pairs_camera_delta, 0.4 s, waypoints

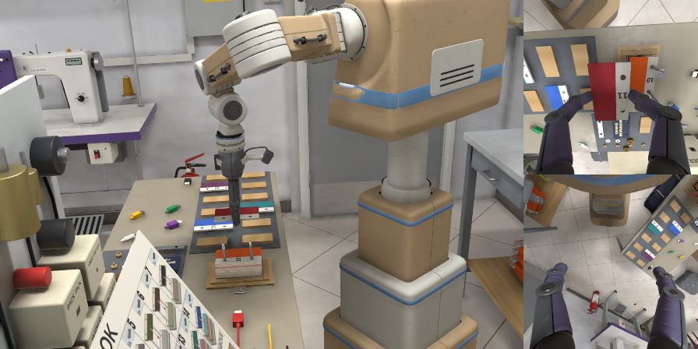R 160 -481 1410, 6 93 37, -79 27 -55, 126, tips 0 -74 146, 0 74 147. L -55 81 1154, 6 92 38, 3 38 -92, 50, tips 0 33 146, 0 -33 146. Base. Camera 623, -6 -92 -38

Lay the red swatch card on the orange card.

R: position x=+0 y=+0 z=+0 | L: position x=+2 y=+35 z=-57 rotation rx=-0.1 ry=+0.0 rz=-0.3 grip=-15 thumb thumb_x=+0 thumb_y=-18 thumb_z=-4 index index_x=+0 index_y=+26 index_z=-7 | base forward=+0 left=+0 turn_left=+0.0
